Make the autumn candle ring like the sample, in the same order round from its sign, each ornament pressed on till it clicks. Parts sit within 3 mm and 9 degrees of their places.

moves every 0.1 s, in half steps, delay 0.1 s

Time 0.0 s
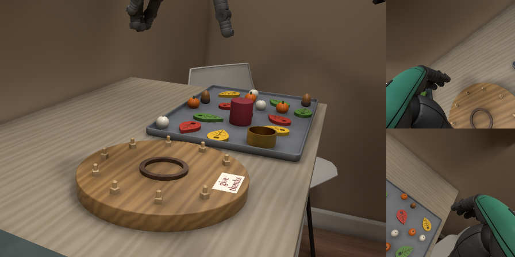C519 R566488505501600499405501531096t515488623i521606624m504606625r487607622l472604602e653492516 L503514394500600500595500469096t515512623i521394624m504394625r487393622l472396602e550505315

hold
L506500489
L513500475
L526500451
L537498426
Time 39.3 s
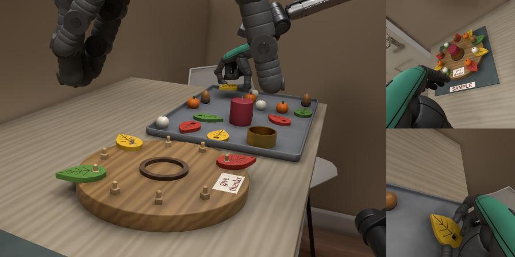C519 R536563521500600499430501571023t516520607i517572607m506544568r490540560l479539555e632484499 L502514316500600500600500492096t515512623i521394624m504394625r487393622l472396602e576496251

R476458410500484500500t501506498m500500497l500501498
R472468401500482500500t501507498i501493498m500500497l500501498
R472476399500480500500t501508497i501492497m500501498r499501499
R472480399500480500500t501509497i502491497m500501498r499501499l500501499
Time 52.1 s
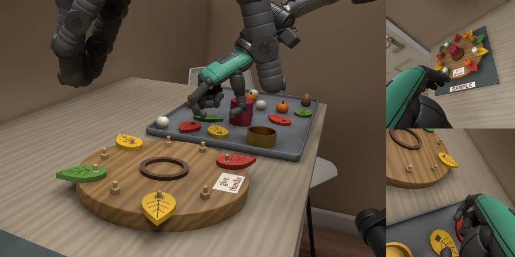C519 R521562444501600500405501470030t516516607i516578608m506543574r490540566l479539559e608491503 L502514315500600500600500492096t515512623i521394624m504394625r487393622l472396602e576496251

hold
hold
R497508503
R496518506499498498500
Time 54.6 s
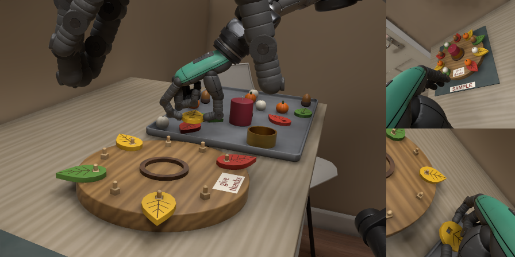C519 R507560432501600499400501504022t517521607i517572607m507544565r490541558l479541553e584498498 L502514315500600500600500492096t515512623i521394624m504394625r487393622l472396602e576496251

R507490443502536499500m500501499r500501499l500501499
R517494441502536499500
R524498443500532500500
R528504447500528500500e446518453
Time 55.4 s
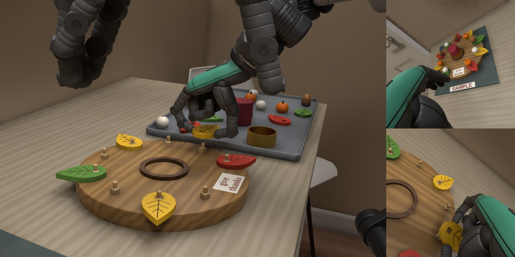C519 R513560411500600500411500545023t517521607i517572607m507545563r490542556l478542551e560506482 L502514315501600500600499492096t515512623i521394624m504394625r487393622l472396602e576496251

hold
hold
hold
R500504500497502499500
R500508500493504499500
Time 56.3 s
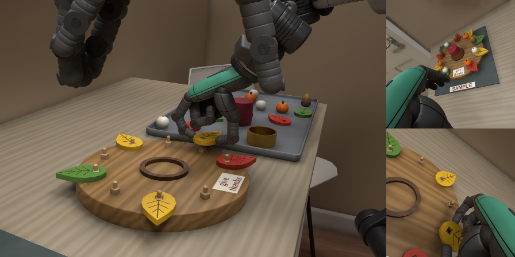C519 R513562411501600497412502547023t517521607i517572607m507545563r490542556l478542551e561508482 L502514315500600500600500492096t515512623i521394624m504394625r487393622l472396602e576496251

R500512500
R500510500
R502506499
hold
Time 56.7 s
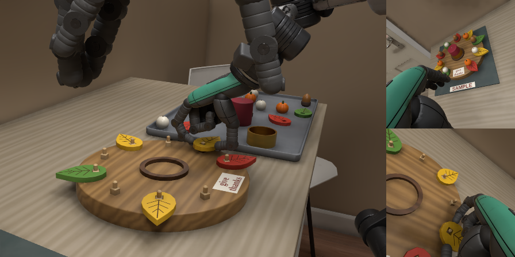C519 R513564411501600497412502547023t517521607i517572607m507545563r490542556l478542551e561509482 L502514315500600500600500492096t515512623i521394624m504394625r487393622l472396602e576496251

hold
hold
R500504500
R500508500t500509497i501492498r500501500
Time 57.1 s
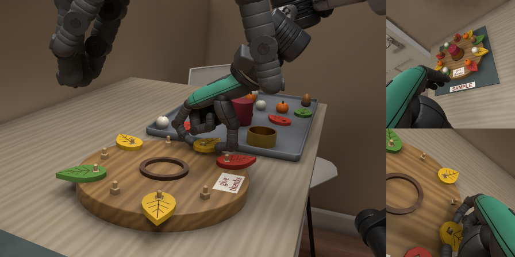C519 R513565411501600497412502547023t517521607i517572607m507545563r490542556l478542551e561509482 L502514315500600500600500492096t515512623i521394624m504394625r487393622l472396602e576496251

R500506500t500503499i500497499
R500502500t500499500i500501500r500499500
Rt500498500r500499500
R501498502t500497500i500502500
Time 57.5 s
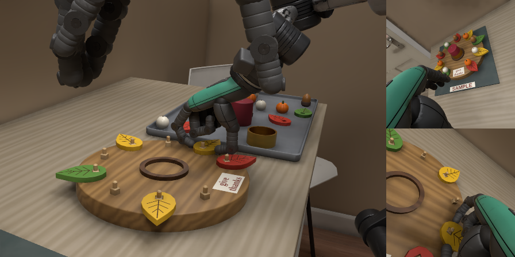C519 R513566411501600497412502547024t517520607i517572607m507545563r490542556l478542551e561509482 L502514315500600500600500492096t515512623i521394624m504394625r487393622l472396602e576496251

R500486511t499497500i500503500
R497474523t499496501i499505500m500499502r500500501l500499501
R494474544t499498500m500499505r500498503l500500503
R494480563m500500506r500499506l500499504
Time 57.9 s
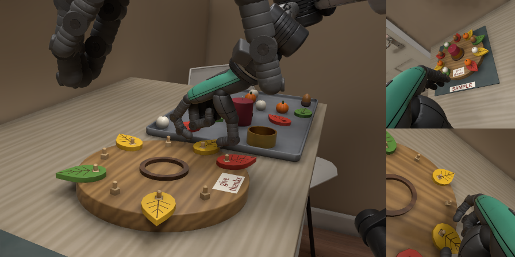C519 R513562414501600497412502547030t516516607i516577607m507545564r490541557l478542552e562508483 L502514315501600500600500492096t515512623i521394624m504394625r487393622l472396602e576496251

R490486582503502501500m500500506r500499504l501498506e557470548
R490488593m500500506r500500503e565466547
R490492597502502499500m500499505r500500502l500500502
R490494597502502499500r500500502l500500502
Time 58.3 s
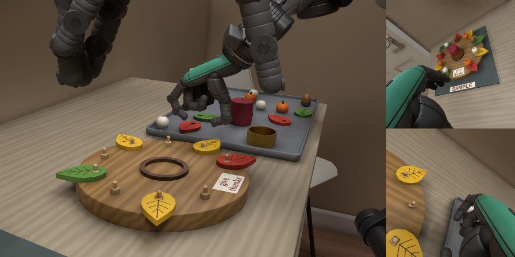C519 R511560432501600498412502548030t516516607i516578607m507544572r490540562l479540558e574502493 L502514315500600500600500492096t515512623i521394624m504394625r487393622l472396602e576496251

R489500593503502501500r500500502
R489504584503502501500r500500502
R494510563r500500502l501499501
R496514538
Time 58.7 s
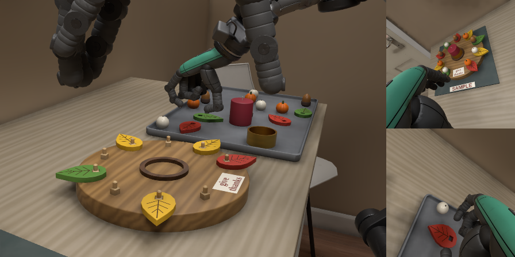C519 R509560451501600499413501550030t516516607i516578607m507543574r490540565l478540559e588498500 L502514315500600500600500492096t515512623i521394624m504394625r487393622l472396602e577496251

R498510516
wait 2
R502500499
hold
R500510500502498499500
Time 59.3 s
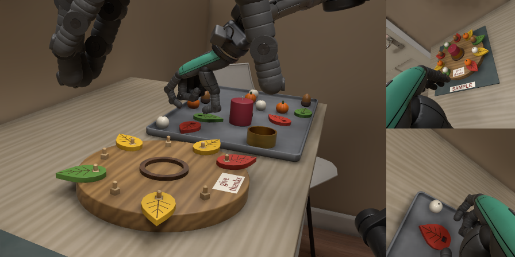C519 R508562454501600499413501550030t516516607i516578607m507543574r490540566l479539560e591497501 L502514315500600500600500492096t515512623i521394624m504394625r487393622l472396602e576496251

R499528498502496499500
R501538497500496500500
R502538499
R501530502t501505499i501495500
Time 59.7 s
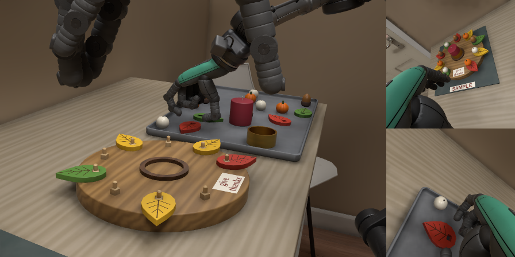C519 R508567454501600500412501548030t516516607i516578607m507543574r490540566l479539560e590499500 L502514315500600500600500492096t515512623i521394624m504394625r487393622l472396602e576496251

R500516500
Ri500495500
Rt500503500i500495500
Rt499500500i500498500l500500499
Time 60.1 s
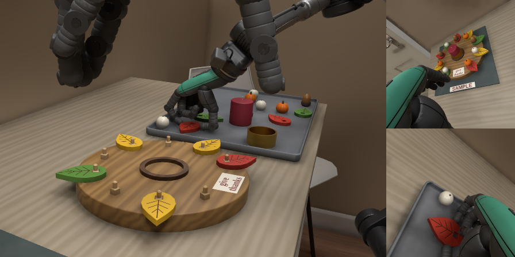C519 R508571454501600500412501548024t517520606i517574607m507543574r490540566l479539560e590500500 L502514315500600500600500492096t515512623i521394624m504394625r487393622l472396602e576496251

Rt500504499i501495498m500500498r500501498l500500498
Rt500509498i501491497m500500497r500500497l500500497
R500492500t501510498m500500497r500500497l501500497
R498478496t501511497i502489497m500500497r500500497
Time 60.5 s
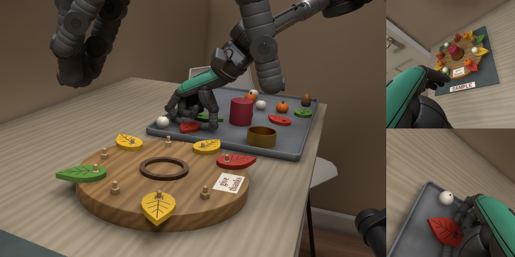C519 R508571454501600500412501548022t516521606i517572607m507544572r490540564l479539558e590500500 L502514315500600500600500492096t515512623i521394624m504394625r487393622l472396602e576496251

R493464483t501512497m500500497r500500497l501501497
R487454462500502500500m500500497r500500497e466492490
R479452437500504500500m500500497r500500497l500500498
R473460418500506500500m500500497r500501497l500500498
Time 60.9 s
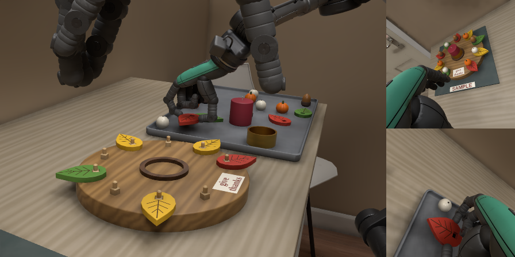C519 R507564450500600499412501548021t516521607i517571607m507544568r491540560l479540555e587499499 L502514316500600500600500492096t515512623i521394624m504394625r487393622l472396602e576496251

R468472407500506500500
R467478403500504500500m500500497l500501498
R466482402500504500500m500501498r499501499
R466486402500506500500e413510425
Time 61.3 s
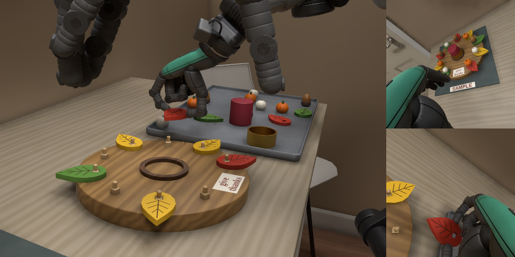C519 R501557431500600500414501551021t516521607i517571607m507544565r491541558l479540552e569502490 L502514315500600500600500492096t515512623i521394624m504394625r487393622l472396602e576496251

R466490402500506500500e420506421
R466492402500506500500m500501499r500501499l500501499e428506415
R469496403500504500500e437510411
R467496403501504502500e445508408
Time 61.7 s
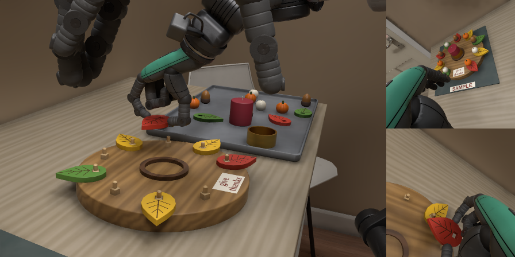C519 R493555410501600500417501555022t516521607i517571607m507545563r490542557l479541551e552504473 L502514315500600500600500492096t515512623i521394624m504394625r487393622l472396602e576496251

R467498403501506502500e452506403
R466500402500506500500e461504399
R470504406498504501500e470504402
R473510414499504503500e480504409
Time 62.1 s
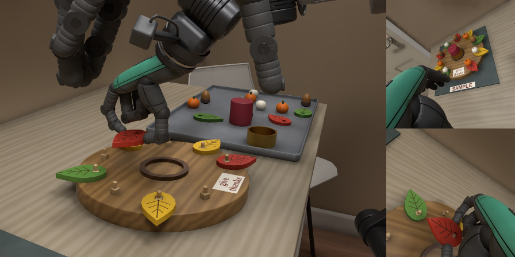C519 R486555389501600501419501558022t516521607i517571607m507545563r490542556l478541551e541505452 L502514315500600500600500492096t515512623i521394624m504394625r487393622l472396602e576496251

R477514434499504503500e487502425
R484516455e494504448
R491512478
R499506492500500500500
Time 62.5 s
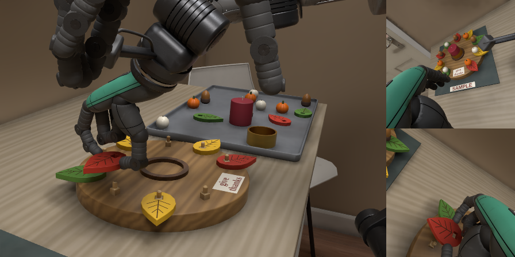C519 R481557374501600500421500561022t516521607i517571607m507545563r490542556l478541551e538506436 L502514315501600500600500492096t515512623i521394624m504394625r487393622l472396602e576496251

hold
hold
hold
R504508488498500496500
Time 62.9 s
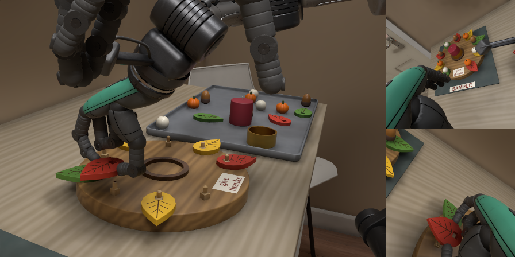C519 R481558373501600501421500561022t516521607i517571607m507545563r490542556l478541551e538506434 L502514315500600500600500492096t515512623i521394624m504394625r487393622l472396602e576496251

R509514475497502493500
R508520477497502493500
R504520490
R502514499t502512496r500501499
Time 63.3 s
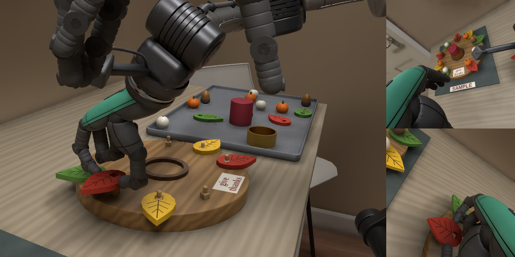C519 R482562369505600499421505561022t516521607i517571607m507545563r490542556l478541551e538508431 L502514315500600500600500492096t515512623i521394624m504394625r487393622l472396602e576496251

hold
hold
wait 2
R500502500
R500504500
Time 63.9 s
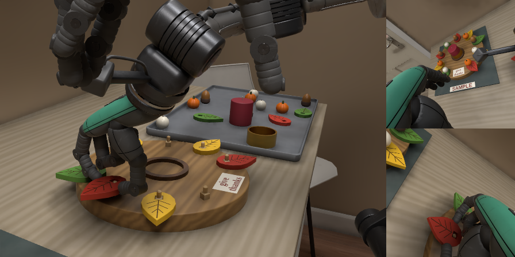C519 R482563369505600499421505561022t518522607i517572608m507545563r490543555l478541551e538509430 L502514315500600500600500492096t515512623i521394624m504394625r487393622l472396602e576496251

R500506500
R500506500
R502504499
R500504500
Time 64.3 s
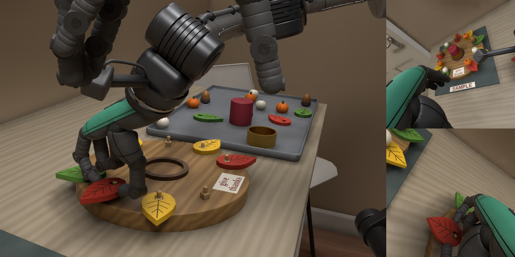C519 R482564369505600499421505561022t518521607i517572608m507545563r490543555l478541551e539509430 L502514315500600500600500492096t515512623i521394624m504394625r487393622l472396602e576496251

hold
hold
R500502500
R500506500t500509497i501491497
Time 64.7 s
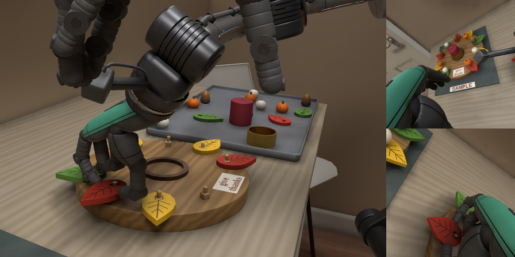C519 R482564369505600499421505561022t518521607i517572608m507545563r490543555l478541551e539509430 L502514315500600500600500492096t515512623i521394624m504394625r487393622l472396602e576496251

R500506500t500503499i500497499
R502504499t500499500i500501500
R502500499t500499500
R502496499t500498500i500502500
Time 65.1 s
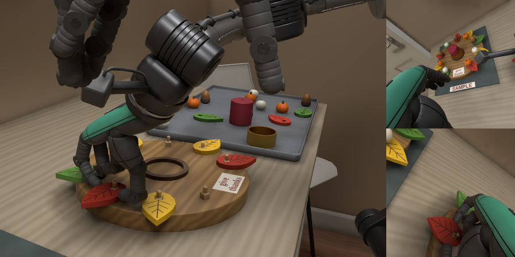C519 R482565369505600499421505561023t518521607i517572607m507545563r490543555l478541551e539510430 L502514315500600500600500492096t515512623i521394624m504394625r487393622l472396602e576496251

R500480504500498500500t498497500i500502500
R498464516500496500500t499495501i499505500m500499502r500499501l500499501
R500454541500490500500t499497500m500499505r500499502l501497503
R501454566501484502500m500500506r500499505l500498505e502474579
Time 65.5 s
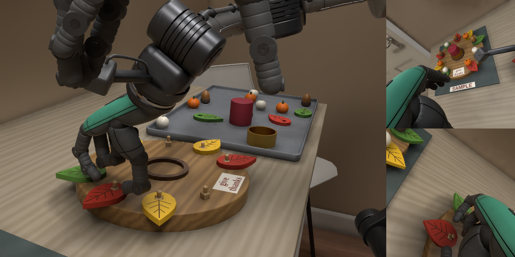C519 R482562370505600499420505560028t516517607i516576608m507545563r490543556l478541551e538509432 L502514315501600500600500492096t515512623i521394624m504394625r487393622l472396602e576496251

R504460589501478502500m500500506r500499504l500499504e512474603
R508468603500474500500m500500505r500499507e526482617
R514476607500472500500m500499505l500501503e539486620
R518480607501470502500r500499504e551484618
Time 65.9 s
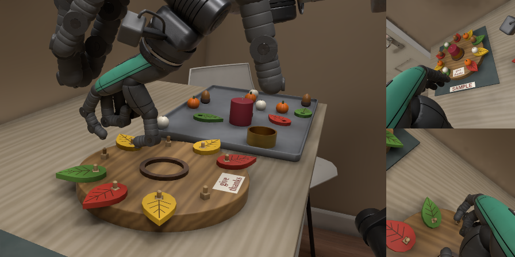C519 R483553388504600500412504547030t516516607i516578608m507544571r490541562l478539556e541504453 L502514315501600500600500492096t515512623i521394624m504394625r487393622l472396602e577496251

R526484606501470502500l501500502e564484614
R530486604501470502500l501499502
R538488603501470502500l500500501
R544492603500468500500l500500501
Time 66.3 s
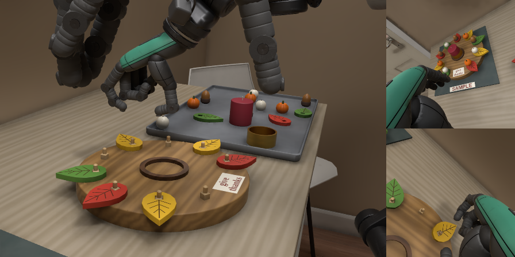C519 R488550410502600501404502526030t516516607i516579608m507544574r490540566l479539559e555501478 L502514315500600500600500492096t515512623i521394624m504394625r487393622l472396602e576496251

R551492598500468500500
R557494596500468500500
R563496591499466503500
R570498586499466503500
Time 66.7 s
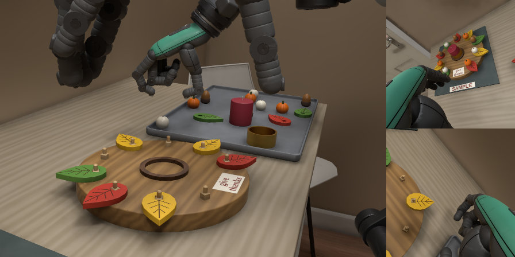C519 R499548431501600501400501503030t516516607i516579608m507544574r490540566l479539559e578497496 L502514315501600500600500492096t515512623i521394624m504394625r487393622l472396602e577496251

R577500581500468500500
R581502577500468500500
R587504570498468501500
R591506564498468501500e634466488
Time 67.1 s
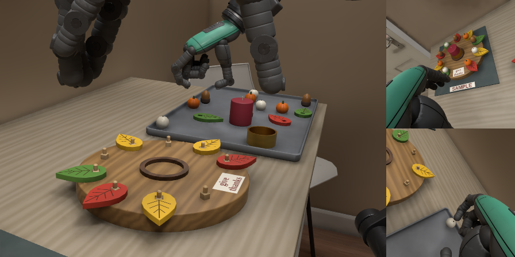C519 R515548448499600500403499478030t516516607i516579608m507544574r490540566l479539559e608490503 L502514315501600500600500492096t515512623i521394624m504394625r487393622l472396602e576496251

R593510559498468501500
R596512554498470501500
R600516548499472498500
R600522543499472498500e594488455
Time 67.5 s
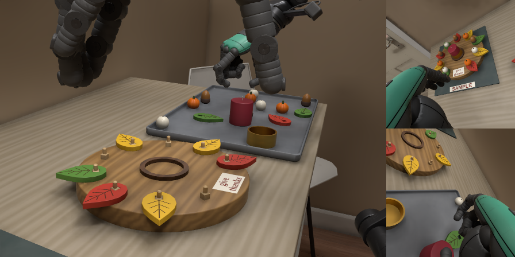C519 R535550460497600498410497456030t516516607i516579608m507544574r490540566l479539559e634483498 L502514315501600500600500492096t515512623i521394624m504394625r487393622l472396602e576496251

R597532536498472501500e581502454
R587540527497476499500e566508460
R560544519499484498500
R530540509499492498500
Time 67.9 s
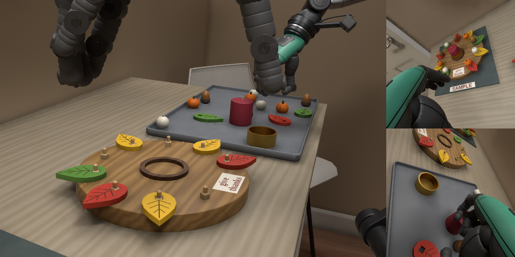C519 R555556468496600496421495439030t516516607i516579608m507544574r490540566l479539559e653481489 L502514315500600500600500492096t515512623i521394624m504394625r487393622l472396602e577496251

R510524503
hold
hold
hold
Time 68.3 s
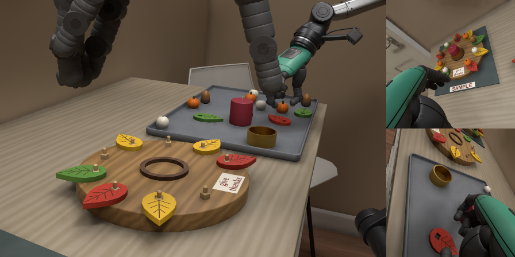C519 R558561469497600496423495437030t516516607i516579608m507544574r490540566l479539559e654482488 L502514315501600500600499492096t515512623i521394624m504394625r487393622l472396602e577496251

R501518502
R501538502
R500542500
R500534500500498500500t500502500i500497500
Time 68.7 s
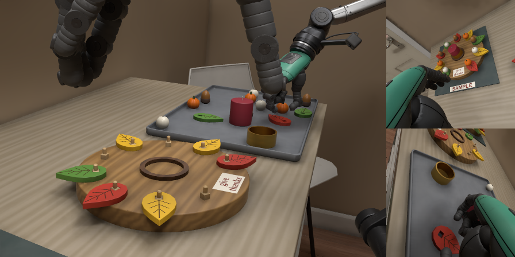C519 R559565469497600495423495437030t516516607i516579608m507544574r490540566l479539559e652483489 L502514315500600500600500492096t515512623i521394624m504394625r487393622l472396602e577496251

R500522500t500505500i500495500
Ri501495500
Rt501504500i501495500
R500500500t500501500i500498500
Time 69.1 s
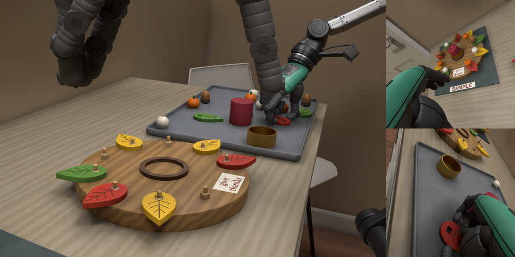C519 R558570469497600495423495436024t516520607i516574608m507544574r490540566l479539559e650484491 L502514315500600500600500492096t515512623i521394624m504394625r487393622l472396602e577496251

Rt500502499i500497499m500500499l500500499
Rt500506498i501493497m500500497r500500497l500500497
R500496500t501510497i502490496l501500497
R500484500m500500497r500500497
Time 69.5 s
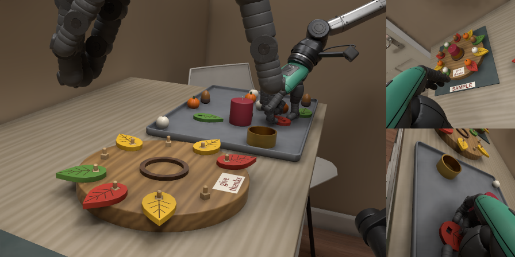C519 R558570469497600495423495436023t516520607i517572607m507544573r490540565l478539558e650484491 L502514315500600500600500492096t515512623i521394624m504394625r487393622l472396602e577496251

R499468498t501512497i501489497m500500497r500500497l501501498
R492446492500498500500i501489497m500500497l501501498
R481430484500496500500m500500497r500500497l500500498
R463428468500492500500t501512496m500500497r500500497l500500498
